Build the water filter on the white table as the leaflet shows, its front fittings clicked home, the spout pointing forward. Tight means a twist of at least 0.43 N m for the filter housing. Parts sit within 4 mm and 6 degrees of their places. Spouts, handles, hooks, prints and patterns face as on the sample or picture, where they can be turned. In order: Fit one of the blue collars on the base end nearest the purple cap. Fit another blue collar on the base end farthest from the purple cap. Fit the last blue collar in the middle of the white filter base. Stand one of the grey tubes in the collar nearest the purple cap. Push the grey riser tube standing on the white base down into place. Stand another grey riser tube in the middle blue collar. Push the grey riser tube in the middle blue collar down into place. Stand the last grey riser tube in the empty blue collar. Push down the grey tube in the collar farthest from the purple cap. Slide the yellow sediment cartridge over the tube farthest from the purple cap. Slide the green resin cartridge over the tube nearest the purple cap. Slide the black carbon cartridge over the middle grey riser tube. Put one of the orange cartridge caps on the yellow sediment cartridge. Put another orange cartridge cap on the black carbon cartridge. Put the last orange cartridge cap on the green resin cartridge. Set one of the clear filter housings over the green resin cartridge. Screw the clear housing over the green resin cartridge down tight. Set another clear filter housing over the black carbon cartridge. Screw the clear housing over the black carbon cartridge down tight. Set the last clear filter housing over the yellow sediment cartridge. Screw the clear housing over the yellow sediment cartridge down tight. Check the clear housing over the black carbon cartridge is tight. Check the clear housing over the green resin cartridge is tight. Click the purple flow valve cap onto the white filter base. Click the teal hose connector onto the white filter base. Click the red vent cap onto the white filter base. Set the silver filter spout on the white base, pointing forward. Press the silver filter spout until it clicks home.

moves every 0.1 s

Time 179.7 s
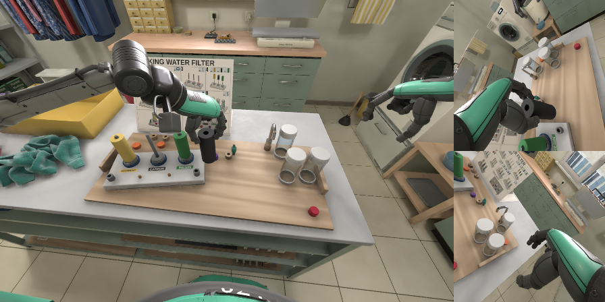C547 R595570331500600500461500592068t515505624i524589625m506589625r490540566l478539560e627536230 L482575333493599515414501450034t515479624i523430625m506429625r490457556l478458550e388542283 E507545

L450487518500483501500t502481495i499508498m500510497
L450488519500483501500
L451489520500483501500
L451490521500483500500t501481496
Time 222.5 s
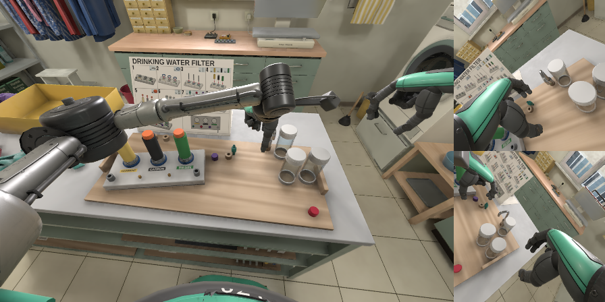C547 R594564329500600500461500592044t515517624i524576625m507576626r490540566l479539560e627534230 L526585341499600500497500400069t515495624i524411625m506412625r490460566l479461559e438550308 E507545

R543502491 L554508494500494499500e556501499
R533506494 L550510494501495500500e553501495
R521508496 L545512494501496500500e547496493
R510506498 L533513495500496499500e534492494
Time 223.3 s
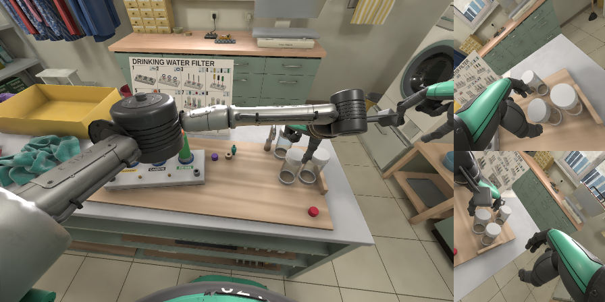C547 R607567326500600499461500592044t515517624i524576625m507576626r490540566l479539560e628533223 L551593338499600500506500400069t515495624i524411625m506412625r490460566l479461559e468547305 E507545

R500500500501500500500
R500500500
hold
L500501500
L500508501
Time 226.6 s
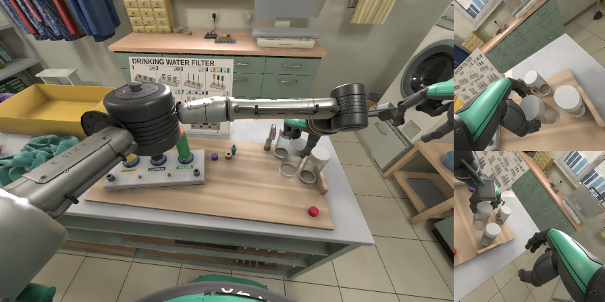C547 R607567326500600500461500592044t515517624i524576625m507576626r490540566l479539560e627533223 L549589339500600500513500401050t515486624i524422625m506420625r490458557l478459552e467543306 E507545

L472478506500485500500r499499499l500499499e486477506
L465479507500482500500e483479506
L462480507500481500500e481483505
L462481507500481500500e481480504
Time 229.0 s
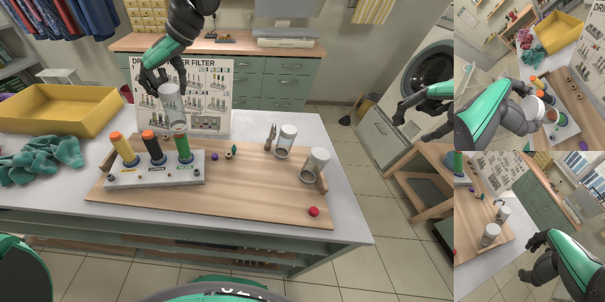C547 R607567326500600500461500592044t515517624i524576625m507576626r490540566l479539560e628533222 L461557356500600502600499506050t515486624i524422625m506420625r490458556l478458551e427497297 E507545

hold
Lt503477496r500499500
hold
hold
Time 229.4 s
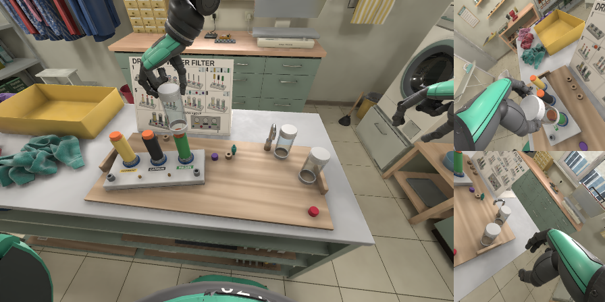C547 R607567326500600500461500592044t515517624i524576625m507576626r490540566l479539560e628533223 L461556356501600502600499507050t516486624i524422625m506421625r490457556l478458551e427497298 E507545

L499503499
L498506499
L498507499
L499506499
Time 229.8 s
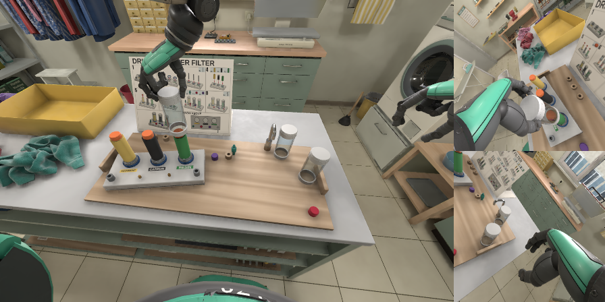C547 R607567326500600500461500592044t515517624i524576625m507576626r490540566l479539560e628533223 L460559355500600502600499507050t516486624i524422625m506421625r490457556l478458551e426498298 E507545

L500506499t500477496m500511498
L500506500
L500506500
L500506500
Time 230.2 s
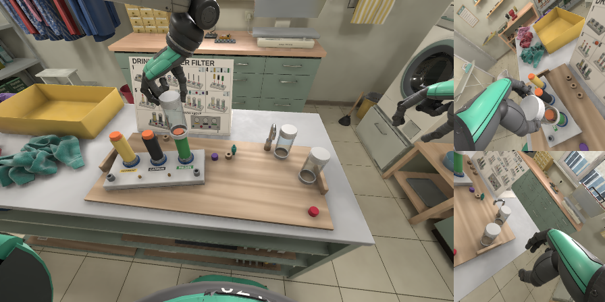C547 R607567326500600500461500592044t515517624i524576625m507576626r490540566l479539560e628533223 L460562355500600502600499507050t515486624i524422625m506420625r490457556l478458551e426499298 E507545

L500506500
L500505499
L500503499
hold
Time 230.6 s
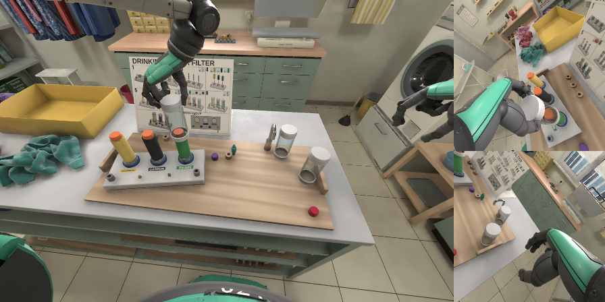C547 R607567326500600500461500592044t515517624i524576625m507576626r490540566l479539560e628533223 L460564355500600502600500507050t515486624i524422625m506420625r490457556l478458551e426500299 E507545

hold
hold
L500512500500495500500
L499525500500488500500e507510507
L499533500499485500500e511514510
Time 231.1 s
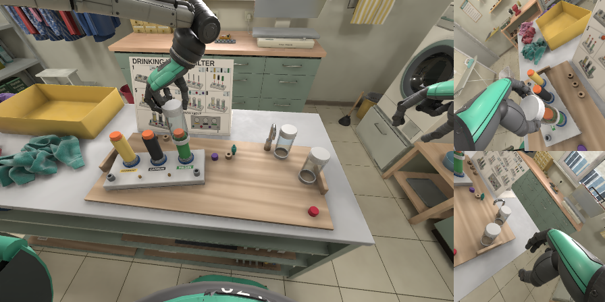C547 R607567326500600500461500592044t515517624i524576625m507576626r490540566l479539560e628533223 L460570355500600502599499515050t515486624i524422625m506420625r490457556l478458551e427502301 E507545

L500534500499484500500
L500532499500484500500
L499528499500486500500
L499520499500492499500
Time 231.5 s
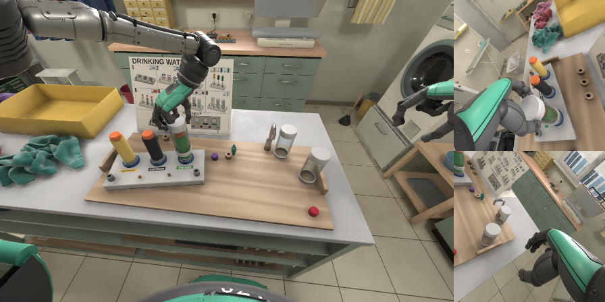C547 R607567326500600500461500592044t515517624i524576625m507576626r490540566l479539560e627533222 L460584355500600501593500537050t515486624i524422625m506420625r490457556l478458551e431510305 E507545

L500513500500497499500
L500509500
L500508499500504500500
L500505499500522500500
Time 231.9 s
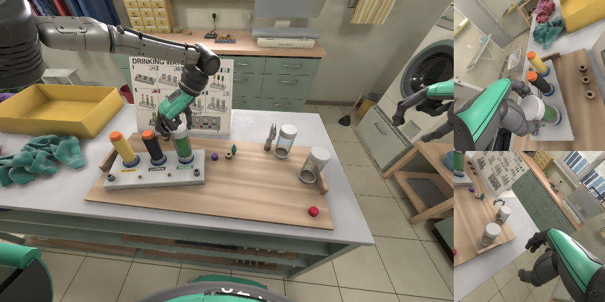C547 R607567326500600500461500592044t515517624i524576625m507576626r490540566l479539560e628533223 L460589355500600501593499538050t516486624i524422625m506421625r490457556l478458551e431513306 E507545

L500502499500542500500e485484491
L501501498500551500500e476487489
L501502498500554500500e463500488
L501502499500554500500e455510486
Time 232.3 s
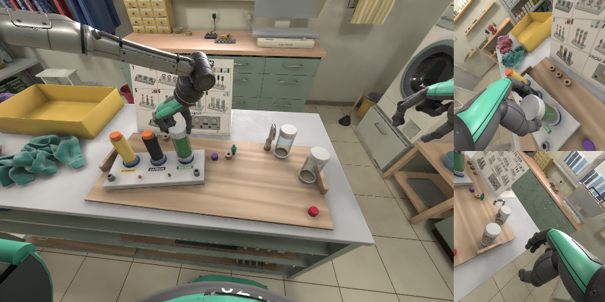C547 R607567326500600500461500592044t515517624i524576625m507576626r490540566l479539560e627533223 L459589356500600501596500471050t517486624i524421625m506420625r490457556l478458551e420509302 E507545

L501501498500554500500e453513482
L501501498500554500500
L502501498500554499500e453517473
L502501498500554499500
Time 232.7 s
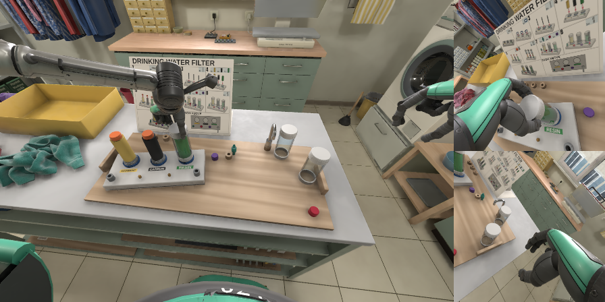C547 R607567326500600500461500592044t515517624i524576625m507576626r490540566l479539560e628533223 L460589356500600500546500411050t516486624i524421625m506420625r490457556l478458551e400514292 E507545

L502501498500554500500
L502501497501552500500e469520472
L502501498501550499500
L501501498500546499500
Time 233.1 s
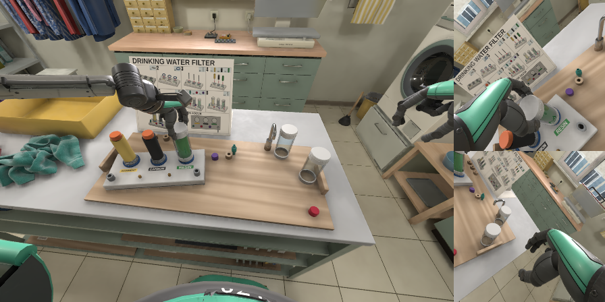C547 R607567326500600500461500592044t515517624i524576625m507576626r490540566l479539560e628533223 L460589356500600501472500404050t514486624i524422625m506420625r490457556l478458551e387522281 E507545

L501501498500541500500
L502501499500539500500
L501500499500539499500e500511503
Re500499500 L501500500500539499500t504478496i498512499m501512497e503519508
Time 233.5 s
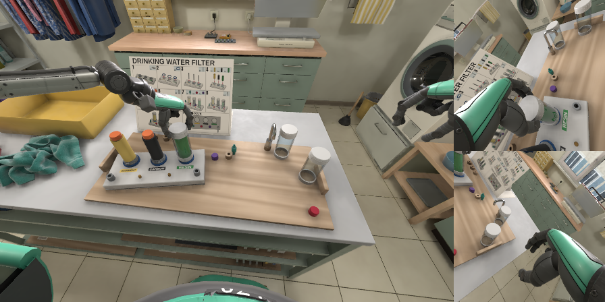C547 R607567326500600500461500592044t515517624i524576625m507576626r490540566l479539560e628533223 L459589355500600501423500436050t514486624i524422625m506420625r490457556l478458551e385525279 E507545

L501500500500541500500e508522513
L501500500500547500500
L501501500500552500500
L501501500500553500500
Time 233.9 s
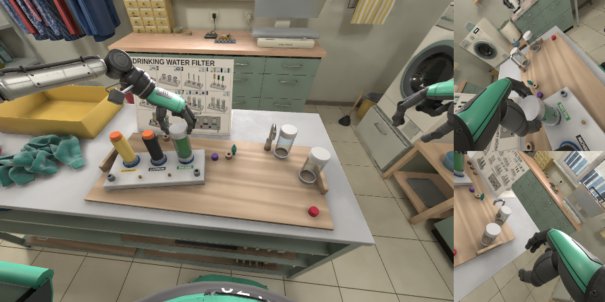C547 R607567326500600500461500592044t515517624i524576625m507576626r490540566l479539560e628533223 L459590355500600501400500499050t517487624i523422625m506421625r490457556l478458551e392533288 E507545

L501501500500553500500
L501501500500554500500t499476496m500509498e544502533
L501501501500554501500
L501501501501553501500e547495525
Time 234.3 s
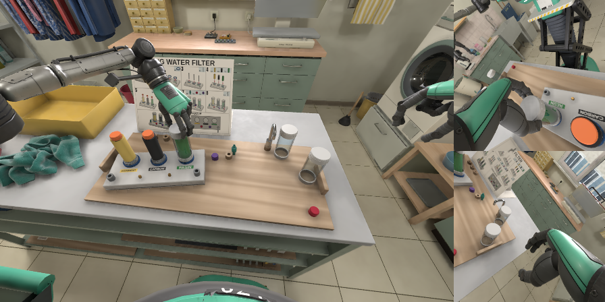C547 R607567326500600500461500592044t515517624i524576625m507576626r490540566l479539560e628533223 L460590355501600501429500571050t518487624i523423625m506422625r490457556l478458551e409535301 E507545

L501501501501545501500t499486498i499507499m500506499
L501501501500525501500t500498500i500501500m500501500
Lt499501500i500499500m500499500
Lt498501500i500499500m500498500
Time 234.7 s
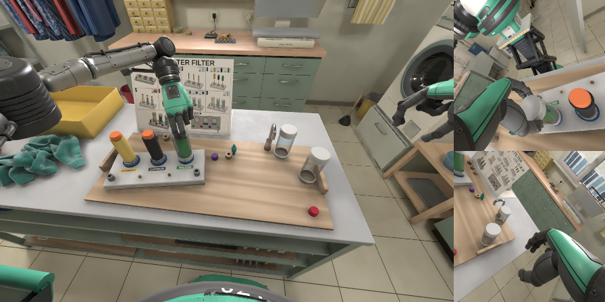C547 R607567326500600500461500592044t515517624i524576625m507576626r490540566l479539560e628533223 L460590355502600500463500593053t520489624i524421625m506421625r490457556l478458551e419534306 E507545

Lt498502500i499498500m500498500
L500500501t498502500i499498500m500497500
Lt498505500i500493500m500494500r500501502l500501502
Lt498503500r500503504
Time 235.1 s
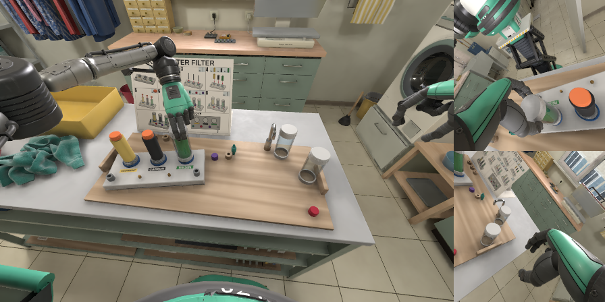C547 R607567326500600500461500592044t515517624i524576625m507576626r490540566l479539560e627533223 L460590355501600500463500593059t518492624i523418625m506418625r490457556l478458551e419534306 E507545

Lt498501500r500502506l501502505
Li500499500r500500504l501503504
L499500500500492501500t499499500r500500503l501502505
L500500500500473501500r500500502l500501504
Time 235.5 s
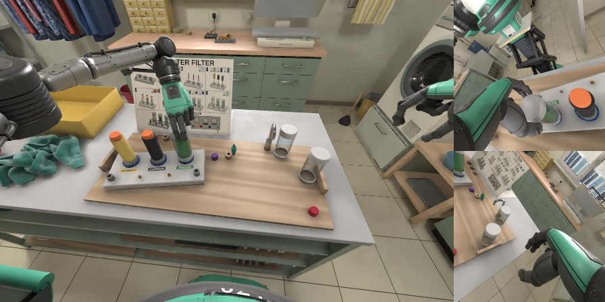C547 R607567326500600500461500592044t515517624i524576625m507576626r490540566l479539560e627533223 L460590355500600501459500591064t516493624i524414625m506414625r490459562l478461557e419534306 E507545

L500500499500457500500t499500500r500500502e463498483
L499499499500450499500r500500502
L498499499501449499500r500500502l501500501
L499499499501449499500e456497467
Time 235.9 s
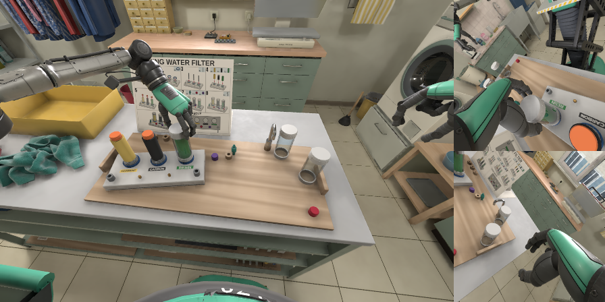C547 R607567326500600500461500592044t515517624i524576625m507576626r490540566l479539560e628533223 L460590355499600501411499545064t515493624i524414625m506414625r490459565l478461559e402534297 E507545

L501499499500449499500
L501499499500449499500
L500499499500450499500e472492469
L500498500501454498500
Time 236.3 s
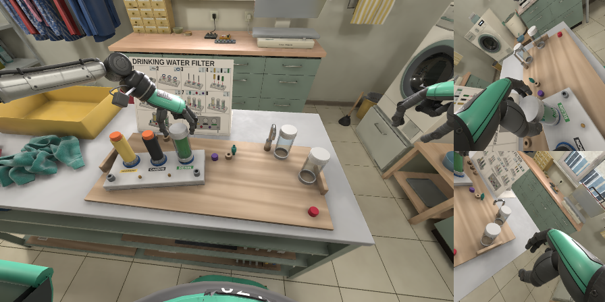C547 R607568326500600500461500592044t515517624i524576625m507576626r490540566l479539560e628533223 L459590355499600500404499471064t515493624i524414625m506414625r490459565l479461560e388531284 E507545

L500499500501458499500
L501500499500460499500
L501499499500461499500
L500500500500460500500
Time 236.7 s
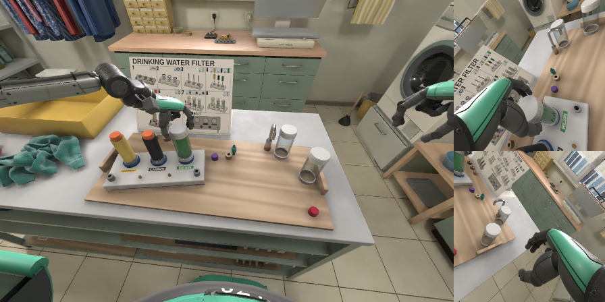C547 R607567326500600500461500592044t515517624i524576625m507576626r490540566l479539560e628533223 L459590355500600501438501422064t515493624i524414625m506414625r490459565l479461560e384529278 E507545

L500500501500457500500
L500500501500455500500
L499499501500452500500e518495522
L499500501500450500500
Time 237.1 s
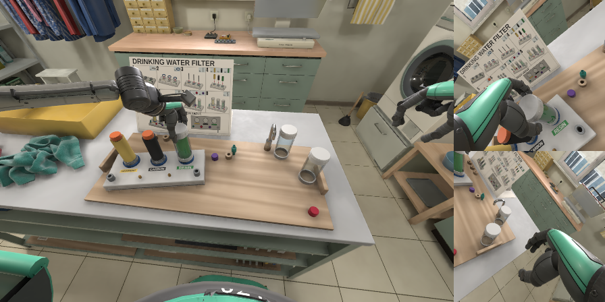C547 R607567326500600500461500592044t515517624i524576625m507576626r490540566l479539560e628533223 L459590355501600501499501400064t515493624i524414625m506414625r490459565l479461560e388527283 E507545

L499500501500449500500e531493532
L499500501499448501500
L499500501499448501500e539495531
L500500500499449501500
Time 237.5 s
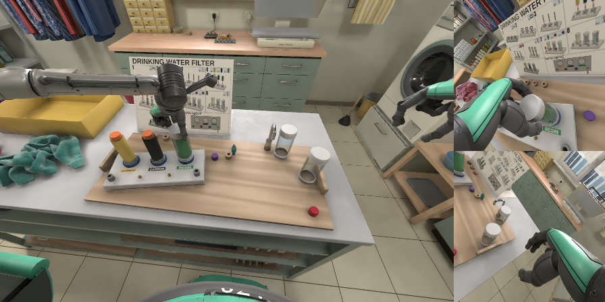C547 R607567326500600500461500592044t515517624i524576625m507576626r490540566l479539560e628533223 L459590356501600502569500427064t515493624i524414625m506414625r490459565l479461560e402525296 E507545

L500500500499449501500
L500501499498453500500e536499519
L500500499499470500500
hold
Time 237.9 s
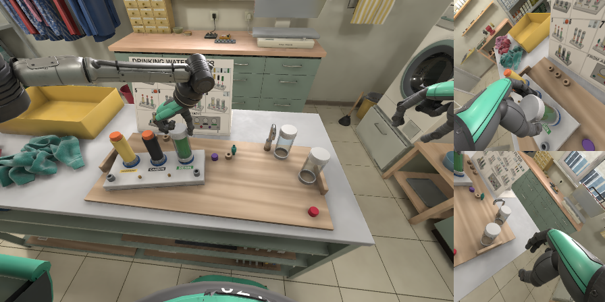C547 R607568326500600500461500592044t515517624i524576625m507576626r490540566l479539560e627533222 L459590355501600502598500482064t515493624i524414625m506414625r490459565l479461560e415525304 E507545

hold
Lt500497500i500503500m500503500
Lt500495500i500505500m500505500
Lt500495500m500505500
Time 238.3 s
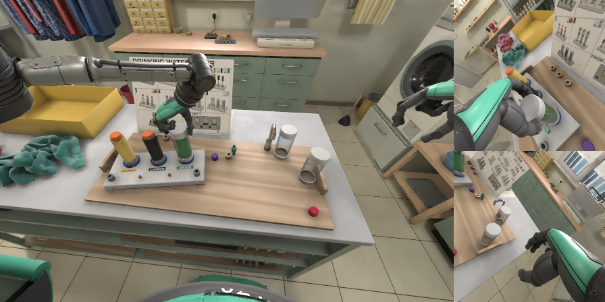C547 R607567326500600500461500592044t515517624i524576625m507576626r490540566l479539560e628533223 L459590355500600501599500483059t515491624i524416625m506416625r490459565l479461560e416525304 E507545

Lt500495500i500505500m500505500
Lt500496500i500505500m500505500
Lt500501500i500505500m500501500
Lt500493500i500503500m500503500l500500499
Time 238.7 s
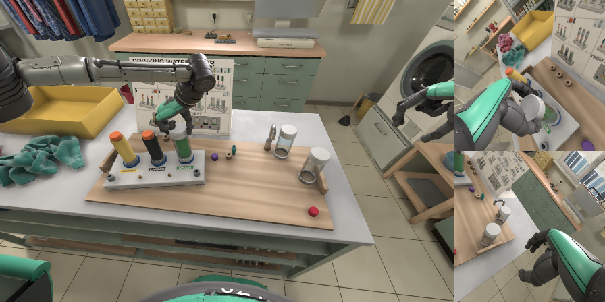C547 R607567326500600500461500592044t515517624i524576625m507576626r490540566l479539560e628533223 L459590355500600501599500483054t515489624i524421626m506420625r490459565l479461560e416525304 E507545

Lt501484498i499506499m500506498r500500497l500500498
Lt502476497i499509499m500510498l501500497
Lr500500497
Lt502477496i499512498m500512497r500500497l501499497
hold
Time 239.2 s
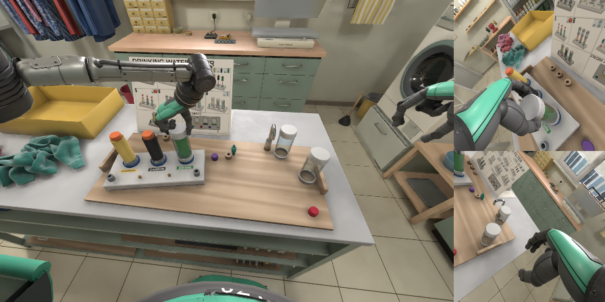C547 R607567326500600500461500592044t515517624i524576625m507576626r490540566l479539560e627533223 L459590355500600501598500483051t515486625i524421625m507421625r490459561l479461556e416525304 E507545

Lr500500497l500500498
L499500500500503500500r500499497l500500498
L500500500500522500500e486495493
L500500500500542500500r500499497l500499498
